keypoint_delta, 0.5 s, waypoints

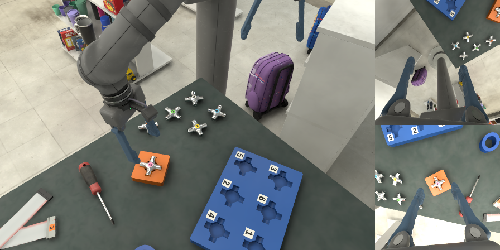R -121 614 428, 19 98 -7, -49 3 -87, 76. L 207 447 648, 0 100 0, -100 0 8, 124. Camera 747, -1 78 62, 100 2 0

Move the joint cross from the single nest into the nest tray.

R507584497486501515540495495
